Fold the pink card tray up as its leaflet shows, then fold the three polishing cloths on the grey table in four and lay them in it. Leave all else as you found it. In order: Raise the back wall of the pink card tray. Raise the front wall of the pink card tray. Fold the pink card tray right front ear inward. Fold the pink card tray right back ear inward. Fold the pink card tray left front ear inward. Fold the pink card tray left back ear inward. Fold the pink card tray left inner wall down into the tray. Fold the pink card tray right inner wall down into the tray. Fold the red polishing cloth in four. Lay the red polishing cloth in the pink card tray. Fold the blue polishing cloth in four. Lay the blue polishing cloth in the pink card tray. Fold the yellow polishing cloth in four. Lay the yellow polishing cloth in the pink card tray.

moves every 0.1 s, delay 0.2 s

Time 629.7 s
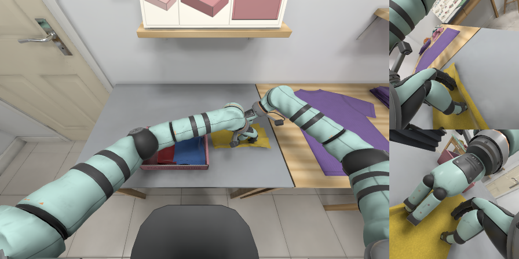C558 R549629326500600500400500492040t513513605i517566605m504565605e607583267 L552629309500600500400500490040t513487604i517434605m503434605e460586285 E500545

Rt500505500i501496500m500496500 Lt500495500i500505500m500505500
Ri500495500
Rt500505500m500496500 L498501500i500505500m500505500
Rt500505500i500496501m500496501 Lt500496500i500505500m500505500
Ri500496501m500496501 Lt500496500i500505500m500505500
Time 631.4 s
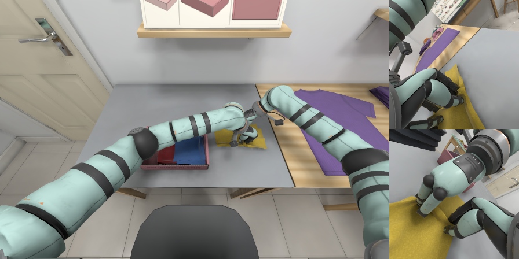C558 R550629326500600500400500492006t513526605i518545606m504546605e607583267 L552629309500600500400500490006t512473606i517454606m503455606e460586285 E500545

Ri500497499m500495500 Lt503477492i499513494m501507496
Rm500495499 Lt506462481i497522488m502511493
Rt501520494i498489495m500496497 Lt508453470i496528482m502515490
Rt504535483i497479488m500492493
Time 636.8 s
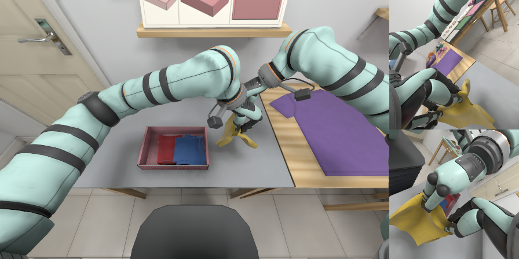C558 R531582311503600500400503500000t513529605i518541605m503540604e609557274 L530582294503600501400503500000t510469605i518460605m503458606e437564296 E500545

R467497498500500496500 L468497497500500496500e469513491
R469498498501500495500 L470498497500501496500
R471499498501500494500 L471500497499501495500
R473500499501500494500 L473500498499500495500
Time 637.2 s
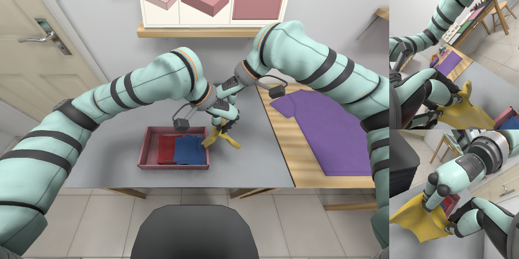C558 R517581311509600499400509500000t513529605i518541605m503540604e599554283 L517580293510600500400510500000t510469605i518460605m503458606e423568294 E500545

R475501499500500495500 L476501498500500495500
R477501499500500495500 L478501498500500495500
R481501500501500495500 L481502499500500495500i496527482
R484501500501500496500 L484502499500500496500
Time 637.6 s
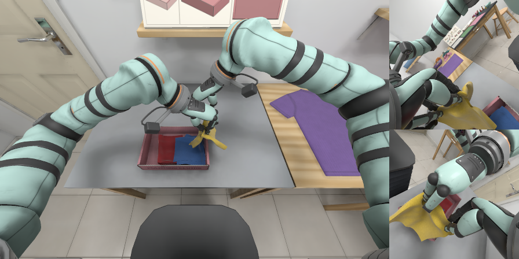C558 R506581310518598499402518500000t513529605i518541605m503540604e588550290 L505581293518598500402518501000t510469605i518461605m503458606e410573288 E500545

R488502500500500497500 L488502499499500497500
R491501500500500498500 L492501499499500498500
R495500500501500498500e490504503 L495500499500500499500m502517490
R497500500e493504502 L497499499
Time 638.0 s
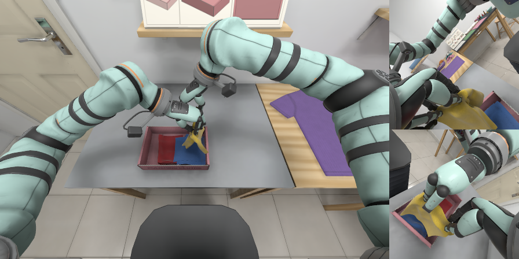C558 R499582310524597499403524500000t513529605i518541605m503540604e579548294 L498582293525597500403525501000t509469605i518461604m503458606e402578282 E500545

hold
hold
hold
hold
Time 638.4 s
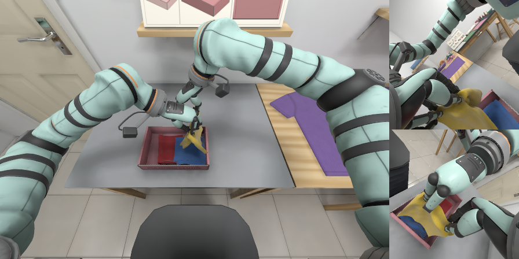C558 R497583310526597500403526501000t513529605i518541605m503540604e577548294 L496582293526597500403526501000t509469605i518462604m503458606e400579280 E500545

L501499499
hold
hold
hold
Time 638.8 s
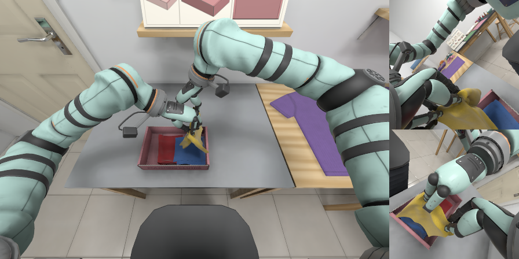C558 R497583310526597500403526501000t513529605i518541605m503540604e577548294 L496582293526597500403526501000t509469605i518461604m503458606e400579280 E500545

hold
hold
hold
hold
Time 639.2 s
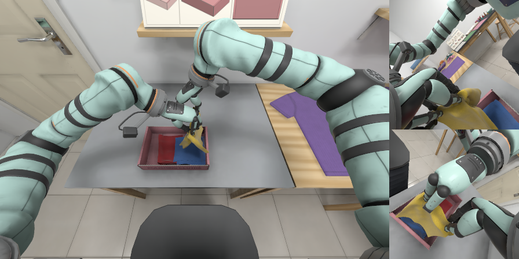C558 R497583310526597500403526501000t513529605i518541605m503540604e577548294 L496582293526597500403526501000t509469605i518461604m503458606e400579280 E500545

hold
R500501500500500499500 L501501498500500499500
R499503499500500497500 L500503498500500497500
R498507498500500495500 L499507497500500495500e499521487
R497510498500500493500 L498511496500500493500e498527481
R497513498501499490500 L496514496500499491500m502518489e496530476
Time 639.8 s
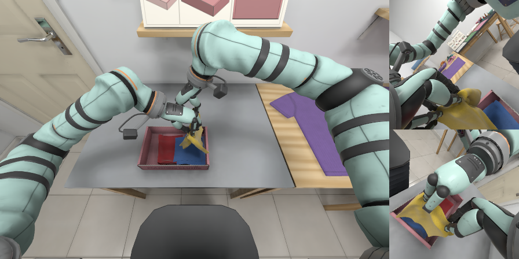C558 R496584310529596499404529501000t513529605i518541605m503540604e576548295 L496584293529596500404529501000t509468605i518462604m503457606e399580279 E500545

R496515497501499489500 L496515497500499489500t512457471e495530473
R496515498500500491500 L496516497500500491500e497527474
R496515499500500493500 L497515498500500493500
R496514500501500495500 L497514499500500495500
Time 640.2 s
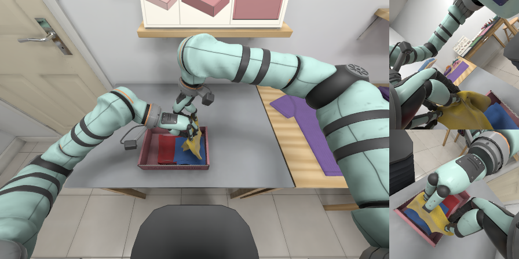C558 R495590309542591500409542500000t513529605i518541605m503540604e570547296 L495590292542591500409542500000t507467604i518462604m503457607e398593269 E500545

R496513500501500496500 L496513499500500496500
R495510499500500496500 L495511499500500497500
R493507499 L493507499500500498500
R490504500 L491504499
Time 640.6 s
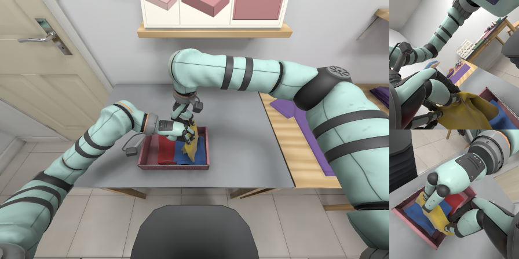C558 R493597309549587499413549501000t513529605i518541605m503540604e564549297 L493596292549587500413549500000t507467604i518462604m503456607e397600260 E500545

R488503499 L489504498
R487502499 L487503498
R487501499 L487502499500500501500
R488501500501500502500 L488501499500500502500
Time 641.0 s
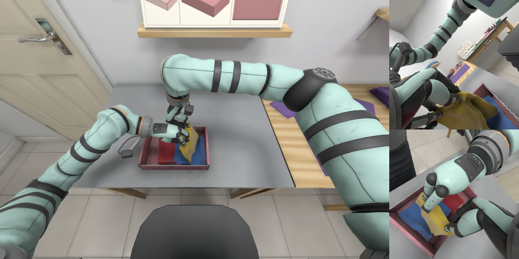C558 R488599309550587499413550500000t514529605i518541605m503540604e559550297 L488599292550587500413550501000t507467604i518462604m503457607e394602255 E500545

R489501500501500503500 L488501499500500503500
R489501499500499503500 L488501499500500503500
R488501499500499503500 L489501498500500503500
R490500499500500503500 L490501498500500503500
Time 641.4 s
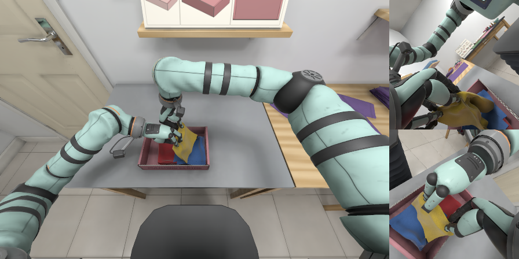C558 R483600310548588499412548501000t514529605i518541605m503540604e554551297 L482600292547588500412547501000t507467604i518462604m503456607e390600252 E500545

R492500499500500503500 L491500499
R494499500 L494500499499500501500
R497499500 L497500499499500501500
R499498499501500501500i494470480 L499499499500500501500
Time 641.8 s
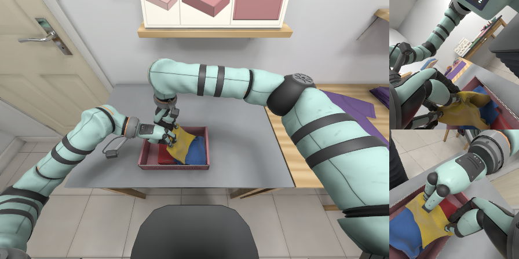C558 R478601310545589499411545500000t514529605i518541605m503540604e551553297 L478601292545589500411545501000t507467604i518462604m503456607e387597250 E500545

hold
hold
Rt506544472
hold
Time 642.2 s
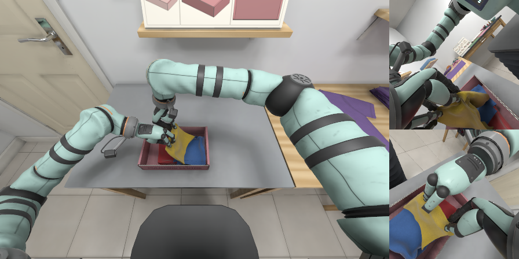C558 R477601310544590500410544501000t514529605i519541605m503540604e550553297 L477601292544590500410544500000t507467604i518462604m503457607e386597250 E500545

hold
Rm501486492
Rt506544471
hold
Rm501486491
L501498499
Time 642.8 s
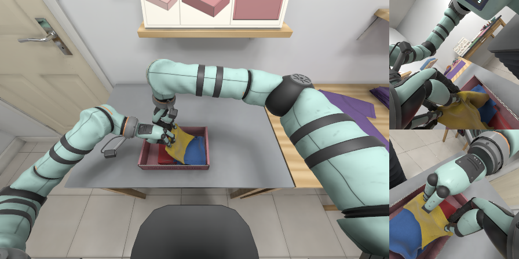C558 R477601310544590500410544501000t514529605i519541605m504539605e550553297 L477601292544590500410544500000t507467604i518462604m503457607e386597250 E500545

R502496500 L501496499500500501500
R502492500500500501500 L502492499
R503486500500500502500 L503487499500500502500e501495509
R504481500500500503500 L504482499500500503500
R506478500500500503500 L506478499500500503500
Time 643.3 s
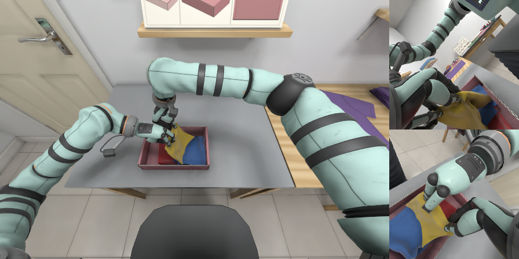C558 R477600310543590500410543501000t514529605i519541605m504539605e551552297 L477600293543590500410543500000t507467604i518462604m503457607e386596251 E500545

R509477501500500504500 L509476500500500503500
R512476501500500505500 L511476500500500504500
R515476500500499505500 L515476500500500505500
R521475500500500506500 L521476499500500506500
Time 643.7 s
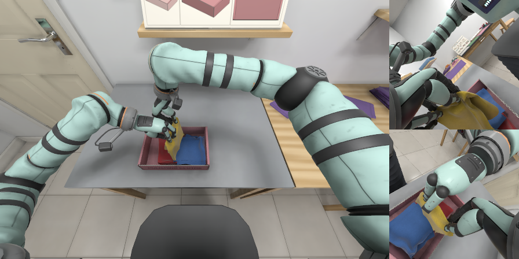C558 R479592310539592500408539501000t514529605i519541605m504539605e555548297 L479592293539592500408539500000t507467604i518462604m503456607e386590259 E500545

R527478500500500506500 L527478498500500506500
R531484499500500506500e533504496 L531484498500500506500
R532490499499500505500 L532490498500500505500
R533495500499500503500 L533494498500500503500e530495525
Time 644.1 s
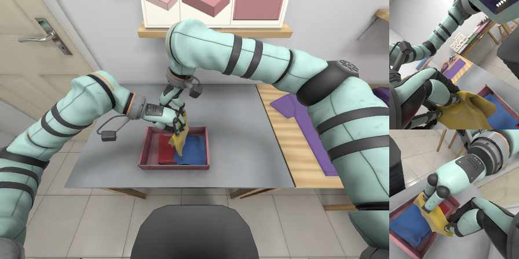C558 R487582310531595500405531501000t514529605i519541605m504539605e566545297 L487582293531595500405531500000t507467604i518462604m503456607e391580272 E500545

R534497500500500502500 L533496498500500502500e532498521
R535497499500500502500 L534497498500500502500e533497520
R535497499500500502500 L535497498500500502500e533495518
R533498499499499502500 L533498498501500502500e532495515
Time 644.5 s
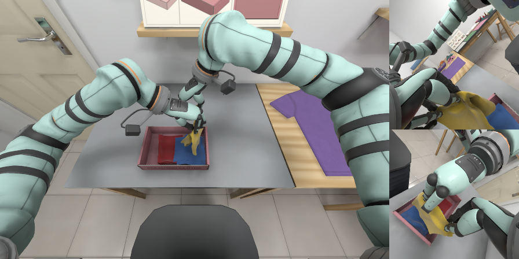C558 R501580310525597500403525501000t514529605i519541605m504539605e580548293 L500580293525597499403525501000t507467604i518462604m503456607e403576283 E500545

R530499499499499502500 L530498498501500502500e529496512
R525501499 L525500498
R521502499500500499500 L521502498500499499500
R519505500500500498500 L518506499500499497500
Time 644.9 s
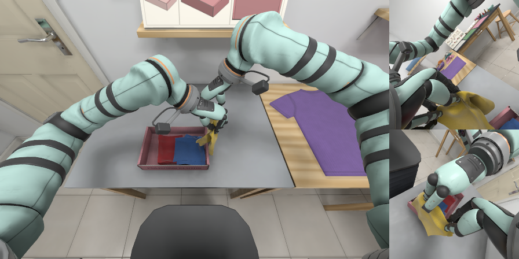C558 R514580310521598500402521500000t514529605i519541605m504539605e593550287 L514580293521598500402521501000t507467604i518462604m503456607e417573290 E500545

R516509500500500497500 L516509499501500497500
R512509499500500497500 L513509498501500497500
R509508499500500498500 L509508498500500498500
R506506499 L506506498
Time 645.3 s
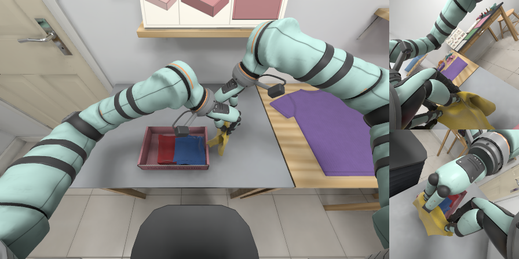C558 R523583310523597500403523500000t514529605i519541605m504539605e600551283 L523583293523597500403523501000t507467604i518462604m503456607e424576291 E500545

R503503499500500499500 L503503498500500499500
hold
hold
hold
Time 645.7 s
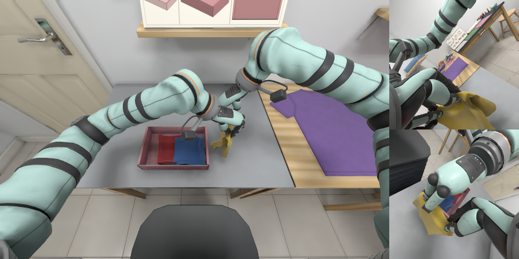C558 R526586310525597500403525500000t514529605i519541605m504539605e601552282 L526586293525597500403525501000t507467604i518462604m503456607e426579290 E500545

hold
hold
hold
hold
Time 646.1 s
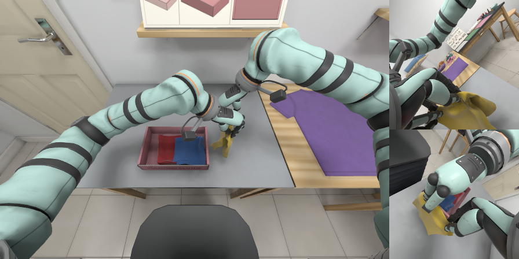C558 R526586310526597500403526500000t514529605i519541605m504539605e601552282 L526586293525597500403525501000t507467604i518462604m503456607e426579290 E500545

hold
hold
hold
hold
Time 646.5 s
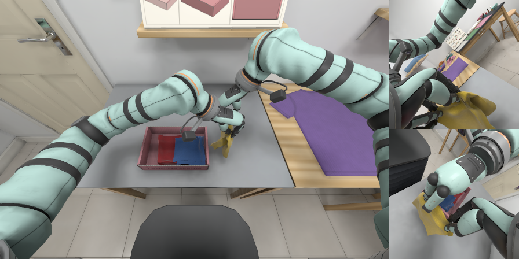C558 R526586310526597500403526500000t514529605i519541605m504539605e601552282 L526586293526597500403526501000t507467604i518462604m503456607e426579290 E500545

hold
hold
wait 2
R500499499 L500500498
R501501499 L501501498500500499500
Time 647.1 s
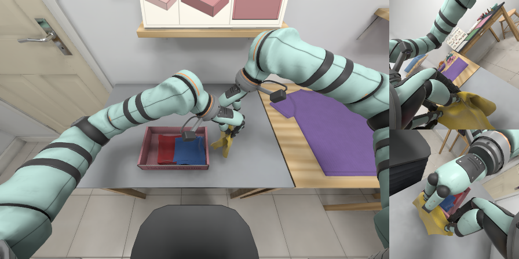C558 R526586310526597500403526500000t514529605i519541605m504539605e601552282 L526586293526597500403526501000t507467604i518462604m503456607e426579290 E500545

R501503500500500499500 L501503499
R501505500 L501505499500500499500
R500507499500500498500 L500507498500500498500
R500508499500500497500 L500509498500500498500
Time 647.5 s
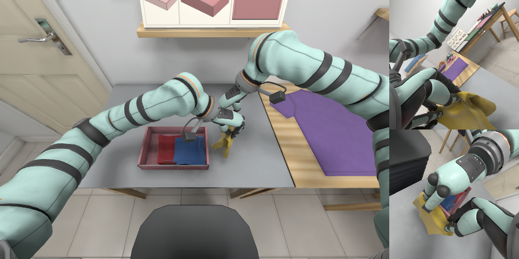C558 R526588310526596500404526500000t514529605i519541605m504539605e601552282 L526587293526596499404526501000t507467604i518462604m503456607e426580290 E500545

R498509499501500497500 L498510498501500497500
R495510499501500497500 L495511498501500496500
R492510499500500496500 L492510499500500496500
R489509500500500496500 L489509499500500496500e489516487
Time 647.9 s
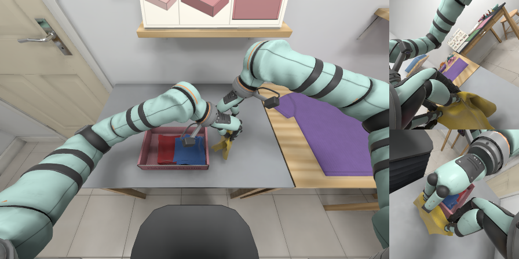C558 R526592310530595500405530501000t514529605i519541605m504539605e601554282 L526592293530595500405530501000t507467604i518462604m503456607e425585287 E500545

R486506500 L487506498e488513488
R486503499500500498500 L485503498500500499500
R485501499 L484502498500500499500
R483500499 L483501498
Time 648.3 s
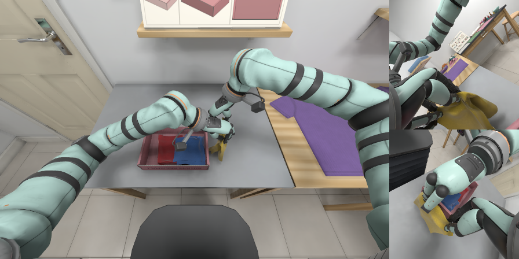C558 R522596310534594499406534501000t514529605i519541605m504539605e596555285 L522596293535594500406535501000t507467604i518463604m503456607e420591282 E500545

R482500499501500499500 L482500499500500499500
R482501499 L482501499500500498500
R482501499500500499500 L483502498
R483502499 L483502499
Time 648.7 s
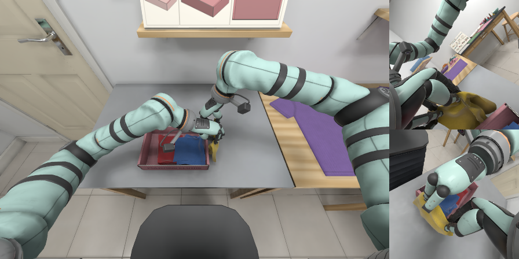C558 R514597310536593500407536501000t514529605i519541605m504539605e589555289 L514597293536593500407536501000t507467604i518463604m503456607e413593279 E500545

R484503500 L484503499499500500500
R485503499e484508505 L485504498
R485504499501499500500 L485504499500500500500
R485505499 L485505499
